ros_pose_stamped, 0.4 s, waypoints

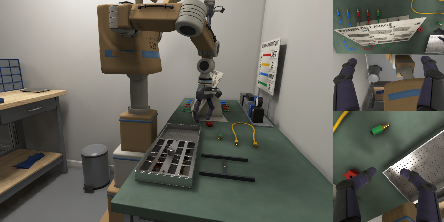R 364 -206 956, 0 0 -100, -68 -73 0, 49, tips 0 -33 146, 0 32 147. L 374 167 1357, 0 0 -100, 0 -100 0, 126, tips 0 75 146, 0 -74 147. Base. Camera 340 -1101 1218, -15 96 -25, 99 16 1
right_pose: {position: {x: 0.3645, y: -0.2058, z: 0.9555}, orientation: {x: 0.930, y: -0.367, z: -0.001, w: 0.001}}
right_gripper: {position: 0.0489}
right_thumb: {thumb_x: 0.0000, thumb_y: -0.0333, thumb_z: 0.1458}
right_index: {index_x: 0.0000, index_y: 0.0322, index_z: 0.1470}
left_pose: {position: {x: 0.3744, y: 0.1668, z: 1.3569}, orientation: {x: -1.000, y: 0.000, z: 0.000, w: 0.001}}
left_gripper: {position: 0.1261}
left_thumb: {thumb_x: 0.0000, thumb_y: 0.0746, thumb_z: 0.1460}
left_index: {index_x: 0.0000, index_y: -0.0741, index_z: 0.1465}
base: {forward: 0.0000, left: 0.0000, turn_left: 0.000}

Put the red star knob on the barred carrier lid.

right_pose: {position: {x: 0.4030, y: -0.0970, z: 0.9459}, orientation: {x: 0.978, y: -0.209, z: -0.001, w: 0.000}}
right_gripper: {position: 0.0488}
right_thumb: {thumb_x: 0.0000, thumb_y: -0.0334, thumb_z: 0.1458}
right_index: {index_x: 0.0000, index_y: 0.0318, index_z: 0.1469}
left_pose: {position: {x: 0.3743, y: 0.1686, z: 1.3565}, orientation: {x: -1.000, y: 0.000, z: 0.001, w: 0.000}}
